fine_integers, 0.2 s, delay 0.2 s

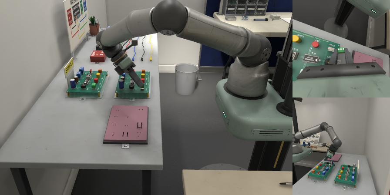R 458 -54 71, -61 16 -78, -27 87 40, 21. Base. Camera 409 906 559, 2 -87 -50, -100 -2 0
45833,-5391,7060,5272,-24510,-4069,2148,0,0,0

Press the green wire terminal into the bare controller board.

45994,-8154,6173,233,-23658,-330,45,6,0,0
